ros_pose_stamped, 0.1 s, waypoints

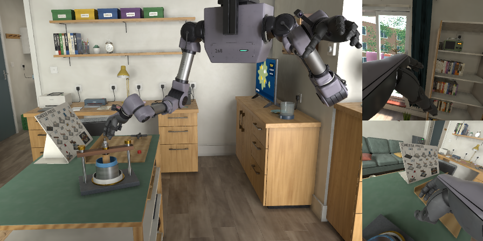R 403 -502 191, 33 -26 -91, -48 -87 7, 36, tips 15 21 124, 23 72 126, 5 72 125, -11 40 66, -27 38 59. L 566 430 598, 79 -15 -59, -46 -78 -42, 96, tips 15 12 123, 26 -105 124, 5 -106 125, -16 -106 122, -40 -102 103. Base. Camera 1455 510 607, -84 -48 -24, -49 87 -2
right_pose: {position: {x: 0.4032, y: -0.5022, z: 0.1910}, orientation: {x: 0.948, y: -0.235, z: 0.196, w: 0.087}}
right_gripper: {position: 0.0358}
right_thumb: {thumb_x: 0.0147, thumb_y: 0.0214, thumb_z: 0.1241}
right_index: {index_x: 0.0227, index_y: 0.0720, index_z: 0.1255}
right_middle: {middle_x: 0.0050, middle_y: 0.0724, middle_z: 0.1251}
right_ring: {ring_x: -0.0113, ring_y: 0.0404, ring_z: 0.0658}
right_little: {little_x: -0.0271, little_y: 0.0379, little_z: 0.0593}
left_pose: {position: {x: 0.5659, y: 0.4296, z: 0.5980}, orientation: {x: -0.832, y: 0.320, z: -0.446, w: 0.081}}
left_gripper: {position: 0.0960}
left_thumb: {thumb_x: 0.0150, thumb_y: 0.0120, thumb_z: 0.1231}
left_index: {index_x: 0.0259, index_y: -0.1054, index_z: 0.1244}
left_middle: {middle_x: 0.0050, middle_y: -0.1062, middle_z: 0.1253}
left_ring: {ring_x: -0.0161, ring_y: -0.1064, ring_z: 0.1217}
left_little: {little_x: -0.0397, little_y: -0.1020, little_z: 0.1032}
base: {forward: 0.0000, left: 0.0000, turn_left: 0.000}

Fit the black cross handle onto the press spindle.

right_pose: {position: {x: 0.4041, y: -0.5023, z: 0.1916}, orientation: {x: 0.948, y: -0.235, z: 0.196, w: 0.087}}
right_gripper: {position: 0.0359}
right_thumb: {thumb_x: 0.0144, thumb_y: 0.0205, thumb_z: 0.1241}
right_index: {index_x: 0.0225, index_y: 0.0720, index_z: 0.1256}
right_middle: {middle_x: 0.0050, middle_y: 0.0731, middle_z: 0.1251}
right_ring: {ring_x: -0.0114, ring_y: 0.0404, ring_z: 0.0659}
right_little: {little_x: -0.0272, little_y: 0.0379, little_z: 0.0594}
left_pose: {position: {x: 0.5659, y: 0.4296, z: 0.5981}, orientation: {x: -0.832, y: 0.320, z: -0.446, w: 0.081}}
base: {forward: -0.0570, left: 0.0430, turn_left: -0.111}
